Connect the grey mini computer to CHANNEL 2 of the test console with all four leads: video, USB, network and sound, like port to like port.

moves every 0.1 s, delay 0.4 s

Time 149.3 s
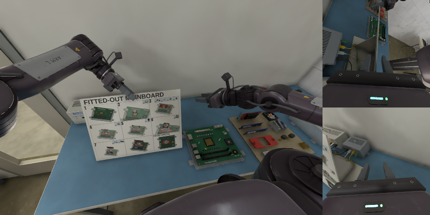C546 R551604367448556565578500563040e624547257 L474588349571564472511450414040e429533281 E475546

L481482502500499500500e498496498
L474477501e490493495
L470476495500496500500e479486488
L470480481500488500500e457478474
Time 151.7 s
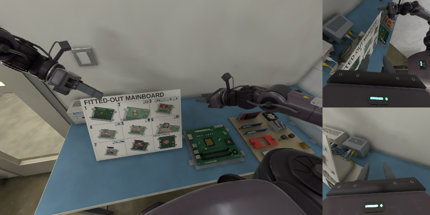C546 R551605367448556565578500563040e624547258 L450571333576565499541451423040e389527253 E475546

hold
hold
hold
hold
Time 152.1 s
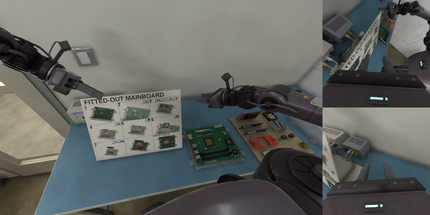C546 R551605367448556565578500563040e624547258 L450571333576565499541451423040e389527253 E475546

done
